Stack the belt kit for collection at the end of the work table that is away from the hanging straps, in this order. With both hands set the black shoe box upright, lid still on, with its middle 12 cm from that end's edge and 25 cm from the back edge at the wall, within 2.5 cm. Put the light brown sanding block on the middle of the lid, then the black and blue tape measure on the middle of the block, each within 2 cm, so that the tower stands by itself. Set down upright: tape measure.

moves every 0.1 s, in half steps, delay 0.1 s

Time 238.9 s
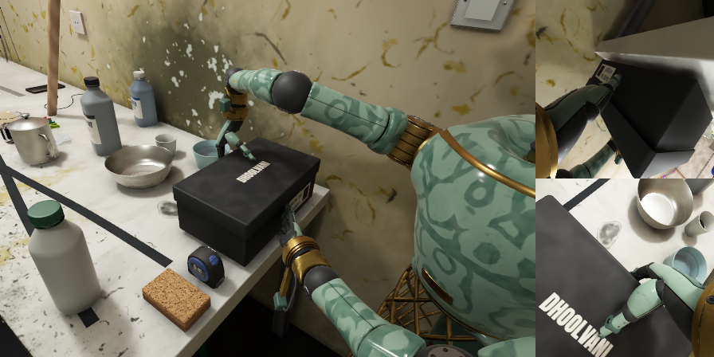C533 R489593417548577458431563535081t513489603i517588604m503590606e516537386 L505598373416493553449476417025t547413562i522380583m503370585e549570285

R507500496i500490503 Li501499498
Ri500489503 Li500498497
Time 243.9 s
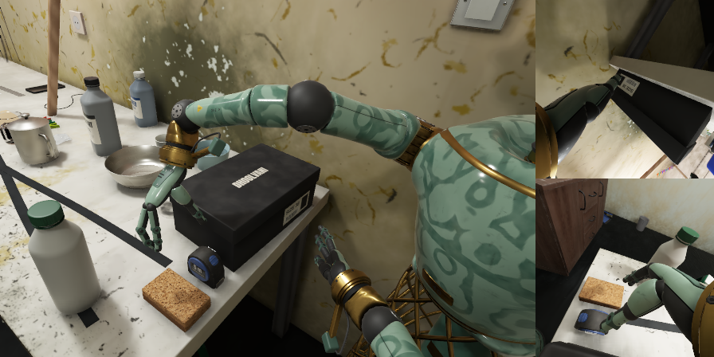C533 R470592350534592482427514434076t513495605i517582606m504584605e520535360 L523600357414493551451477416024t547413562i522381583m504372585e555571268

R504544452493472515500
R506538461493476513500
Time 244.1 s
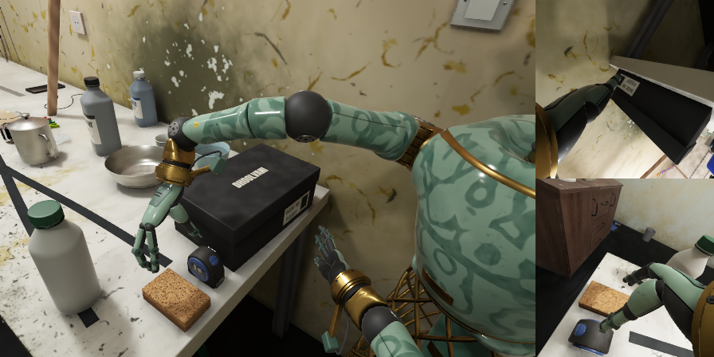C533 R470598344531594483434508425076t513495605i517582606m504584605e519539359 L523600357414493551451477416024t547413562i522381583m504372585e555570268

R505530470496482510500
R505520482497490506500
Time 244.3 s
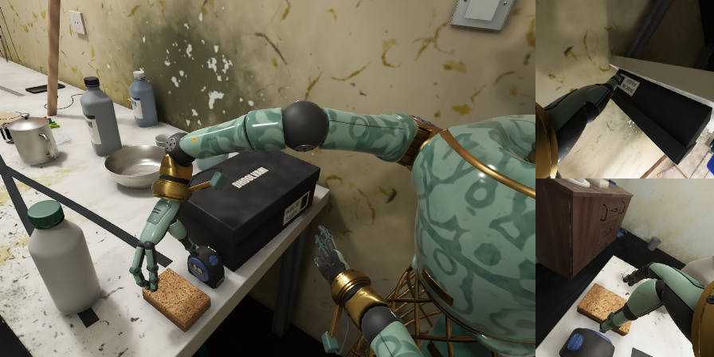C533 R470602340528595483442503419076t513495605i517582606m504584605e519542358 L523600357414493551451477416024t547413562i522381583m504372585e555570268

hold
R503502497499498501500
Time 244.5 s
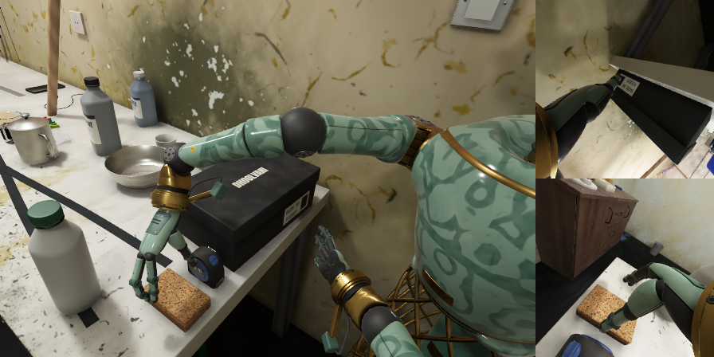C533 R470604337526595484445501416076t513495605i517582606m504584605e518544358 L523600357414493551451477416024t547413562i522381583m504372585e555570268

hold
R503500500
